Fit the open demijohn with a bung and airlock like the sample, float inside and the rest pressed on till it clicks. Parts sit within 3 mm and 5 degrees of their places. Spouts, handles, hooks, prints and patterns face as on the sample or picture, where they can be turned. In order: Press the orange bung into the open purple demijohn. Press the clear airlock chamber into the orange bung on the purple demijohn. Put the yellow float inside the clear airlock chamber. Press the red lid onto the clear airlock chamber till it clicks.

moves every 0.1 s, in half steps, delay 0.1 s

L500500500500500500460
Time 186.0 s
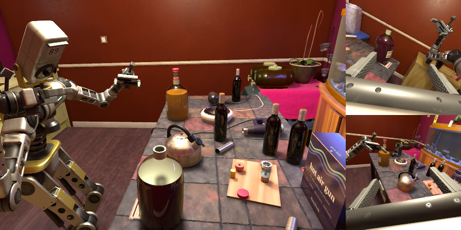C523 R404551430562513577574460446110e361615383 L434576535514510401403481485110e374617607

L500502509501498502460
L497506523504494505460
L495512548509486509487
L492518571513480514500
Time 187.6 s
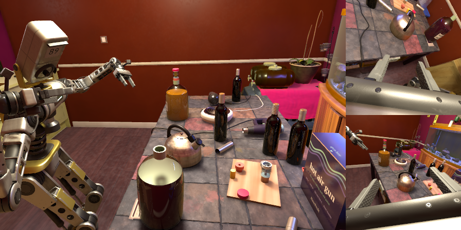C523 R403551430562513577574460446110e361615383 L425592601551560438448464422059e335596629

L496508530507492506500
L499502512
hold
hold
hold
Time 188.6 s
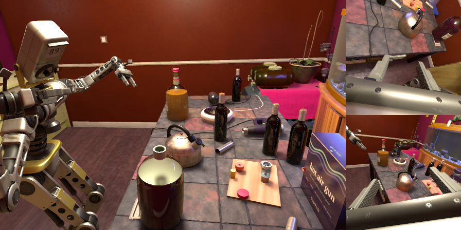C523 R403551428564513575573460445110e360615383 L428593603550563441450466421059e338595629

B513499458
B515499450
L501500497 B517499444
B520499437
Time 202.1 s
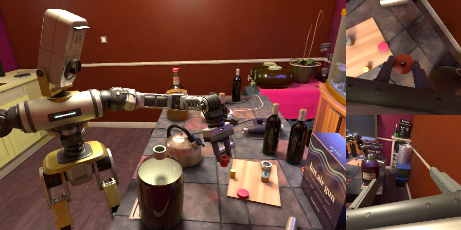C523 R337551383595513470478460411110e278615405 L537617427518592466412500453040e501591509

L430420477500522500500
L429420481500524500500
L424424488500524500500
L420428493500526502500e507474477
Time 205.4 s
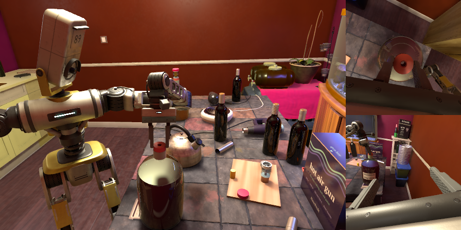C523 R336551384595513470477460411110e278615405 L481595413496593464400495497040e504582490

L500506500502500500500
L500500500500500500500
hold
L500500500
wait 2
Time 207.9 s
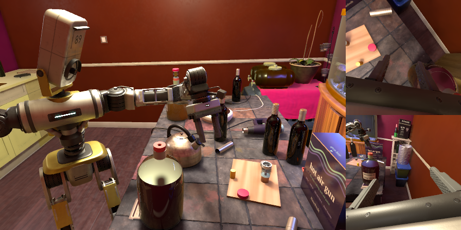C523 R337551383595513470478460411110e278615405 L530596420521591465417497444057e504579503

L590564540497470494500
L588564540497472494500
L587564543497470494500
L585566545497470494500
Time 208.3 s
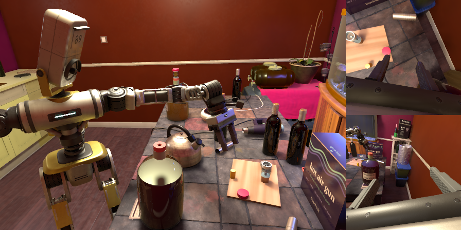C523 R337551383595513470478460411110e278615405 L549610428531590469432498427057e503581508

L583564547497472494500
L583564547497472494500
L583564547497472494500
L583564549499472494500
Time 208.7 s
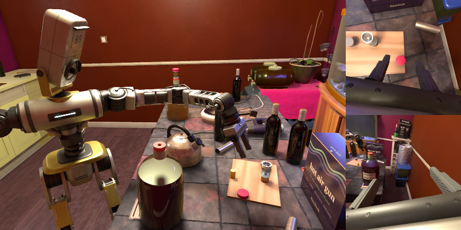C523 R337551383595513470478460411110e278615405 L567624438540588475449499414057e502584509

L582560551499472494500
L579556550499472492500
L573550547499476494500
L555538535499482496500
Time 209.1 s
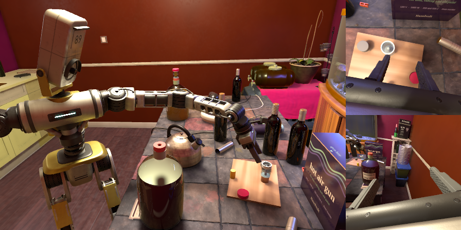C523 R337551383595513470478460411110e278615405 L585637449548586483467500405057e503588504

L535524523499488496500
L515510510
hold
L500500498500498500500
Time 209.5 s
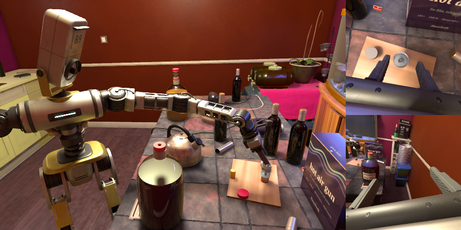C523 R337551383595513470478460411110e278615405 L591641454551585487474500403057e503589501

hold
hold
L506510501
L512522502
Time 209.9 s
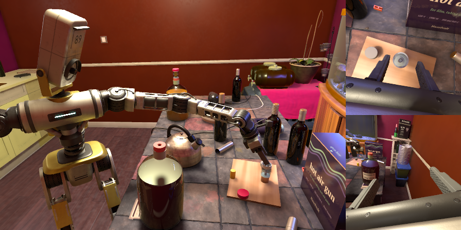C523 R337551383595513470478460411110e278615405 L591641454551585487475500403057e503589500

L512532500
L506536499
L500538500
L500538502
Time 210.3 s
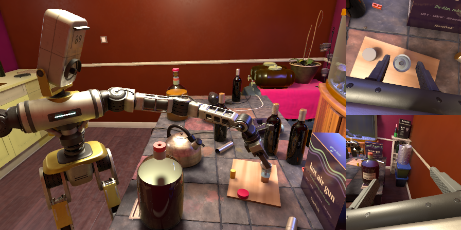C523 R337551383595513470478460411110e278615405 L593647454551585487475500403057e503592496

L500534500
L500528500
L500516500
hold
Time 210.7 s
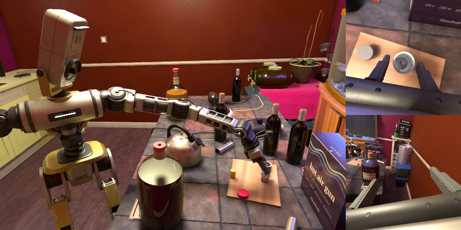C523 R337551383595513470478460411110e278615405 L593654454551585487475500403057e502595494

hold
L500500500500500500472
hold
hold
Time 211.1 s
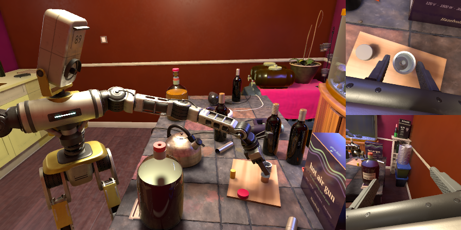C523 R337551383595513470478460411110e278615405 L593655454551585487475500403057e502595494

hold
hold
hold
L500484500
L498466498
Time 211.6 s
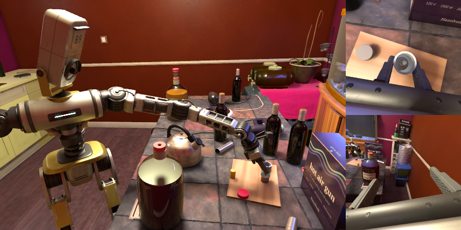C523 R337551383595513470478460411110e278615405 L593655454551585487475500403038e502595494

L491448493500502500500
L482440484500506500500
L463436465500510502500
L445436449500514502500
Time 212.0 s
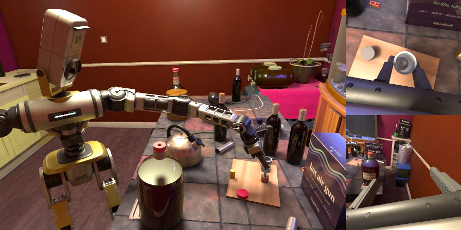C523 R337551383595513470478460411110e278615405 L590644451551585486472500404038e503590500

L434436442500516500500
L430434445500518500500
L428432447500518502500
L428430449500520502500
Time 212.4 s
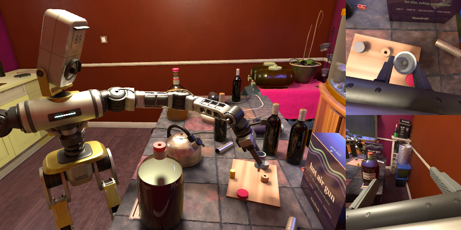C523 R337551383595513470478460411110e278615405 L578632441549585481463501407038e503587505

L427428451498520502500
L428428457500520502500
L426426462500520502500
L422426464500522502500
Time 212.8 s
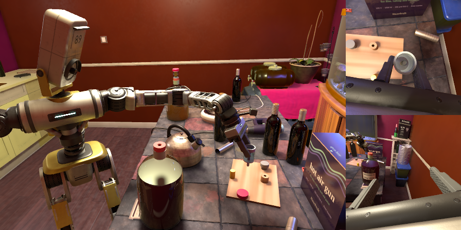C523 R337551383595513470478460411110e278615405 L563616431545585474450500413038e503583507

L421426470500522502500
L422426474500522502500
L420426479500522502500
L417428483500522500500
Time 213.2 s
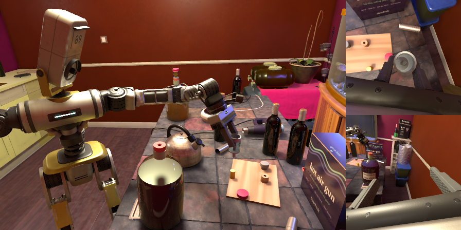C523 R337551383595513470478460411110e278615405 L544598424539586467435500424038e503580505

L414430488500522500500e505482491
L412432492500524500500
L408436494500524502500
L405442497500524502500
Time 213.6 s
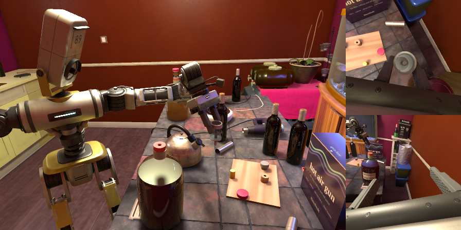C523 R337551383595513470478460411110e278615405 L525583422533586461423500436038e504577503

L401448499500524500500
L397456502498524500500
L393466498498524500500e500476482
L393476496498522500500e500474482
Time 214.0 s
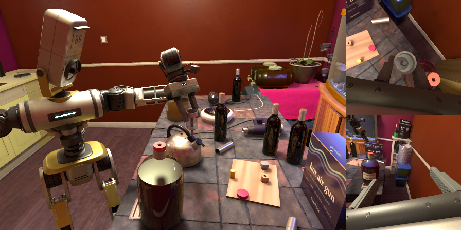C523 R337551383595513470478460411110e278615405 L507574422527585456414500448038e504575500

L394486494500520502500e500472482
L404496491500518502500e499474478
L428502490500512502500
L452504490498508502500
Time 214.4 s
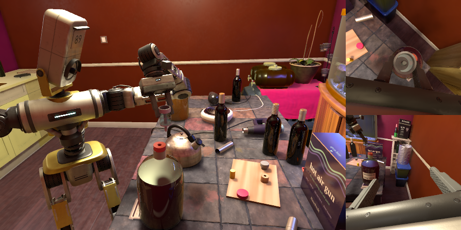C523 R337551383595513470478460411110e278615405 L485570421521585452408501462038e504569495

L477502495
L492500499500502500500
hold
hold
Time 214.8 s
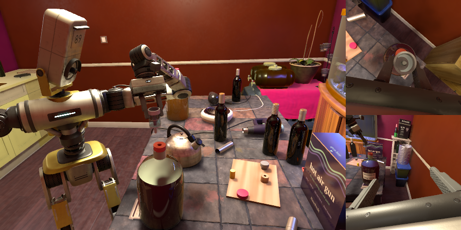C523 R337551383595513470478460411110e278615405 L478571420518585450406500465038e504568493

L507508489500500502500
L511516476501500504500
L516522470503500506500
L516522468503500506500
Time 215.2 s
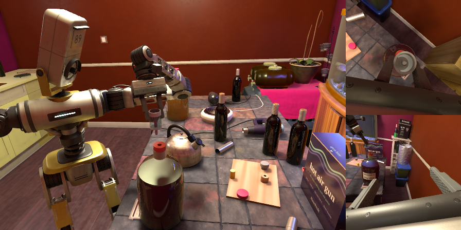C523 R337551383595513470478460411110e278615405 L480573417517586451406498465038e504569491

L511524474503500504500
L506526485
L503526495
L500528500
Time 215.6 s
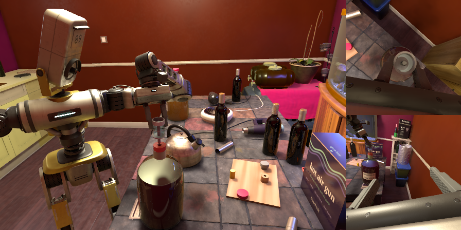C523 R337551383595513470478460411110e278615405 L482577413515587453406497465038e504571490

L498528502
L498528500
L500524502502500502500
L500524500504500501500
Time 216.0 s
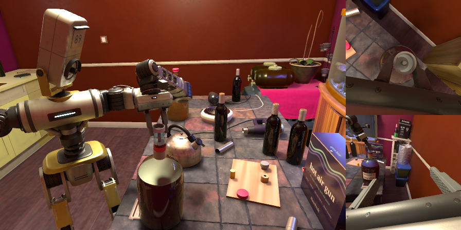C523 R337551383595513470478460411110e278615405 L482584413515587453406497465038e504574493

L500522500506500501500
L500526502508500501500
hold
hold
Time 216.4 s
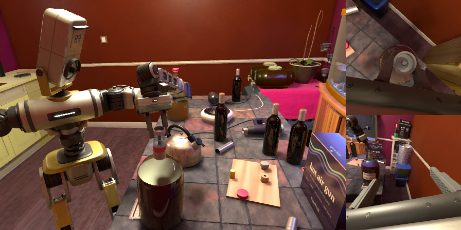C523 R336551384595513470477460411110e278615405 L482585413514587453406496465038e504574493

L500520500
L500512500504500501500
L500504500502500500500
L500498500500500500500
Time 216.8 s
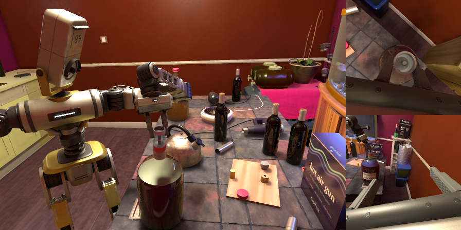C523 R337551383595513470478460411110e278615405 L482585413514587453406496465038e504574493

hold
hold
L498498500500500500514
hold
hold
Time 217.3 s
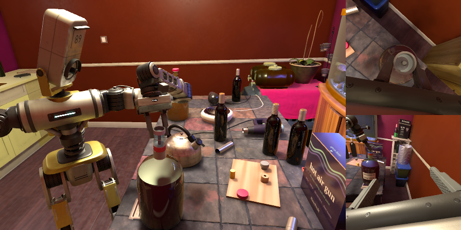C523 R337551383595513470478460411110e278615405 L482585413514587453406496465052e504574493

hold
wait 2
L500482500
L502464500500500500489
L504448499
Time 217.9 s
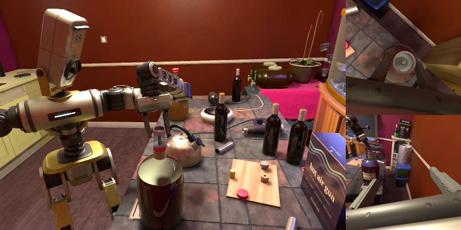C523 R337551383595513470478460411110e278615405 L482583413514587453406496465052e504573492

L514442502500496500500
L543450506502484500500e495468495
L572468510504470499500e498474512
L589492514504464501500e499488520
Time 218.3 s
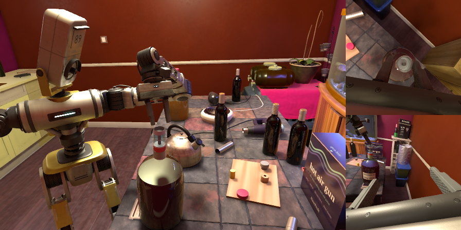C523 R337551383595513470478460411110e278615405 L486572413516587454408496461041e504568489

L593514518504462501500
L592536520504460499500
L586552521504460499500
L582566525502462500500
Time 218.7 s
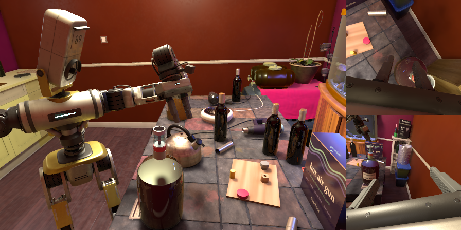C523 R337551383595513470478460411110e278615405 L507576417528589464425497434041e504569495

L578576528502462502500
L573582530502462502500
L567586531502462500500
L561590534502464500500
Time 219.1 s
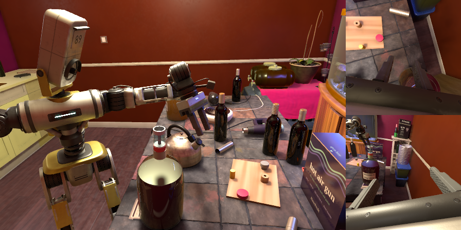C523 R337551383595513470478460411110e278615405 L523592423536590475446498416041e504575503

L557592537502466502500
L556590541500466502500
L554590543500464500500
L551590546502464500500
